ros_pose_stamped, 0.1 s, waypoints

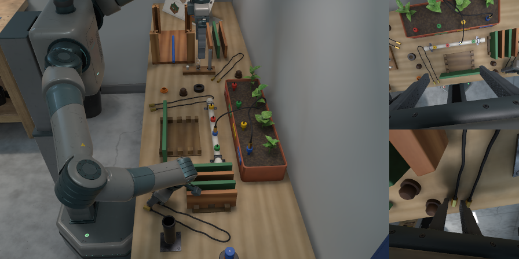R 328 -427 23, -44 24 -87, -48 -88 0, 28. L 520 -57 437, 0 0 -100, 0 -100 0, 128. Base. Camera 438 -1171 1055, 4 73 -68, 100 -6 0
right_pose: {position: {x: 0.3278, y: -0.4268, z: 0.0226}, orientation: {x: -0.936, y: 0.240, z: 0.251, w: 0.063}}
right_gripper: {position: 0.0281}
left_pose: {position: {x: 0.5203, y: -0.0569, z: 0.4373}, orientation: {x: -1.000, y: -0.001, z: 0.001, w: 0.001}}
left_gripper: {position: 0.1280}
base: {forward: 0.0000, left: 0.0000, turn_left: 0.000}

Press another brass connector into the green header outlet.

right_pose: {position: {x: 0.3280, y: -0.4269, z: 0.0157}, orientation: {x: -0.936, y: 0.242, z: 0.249, w: 0.065}}
left_pose: {position: {x: 0.5202, y: -0.0573, z: 0.4373}, orientation: {x: -1.000, y: -0.001, z: 0.000, w: 0.000}}
base: {forward: -0.0006, left: 0.0005, turn_left: 0.000}
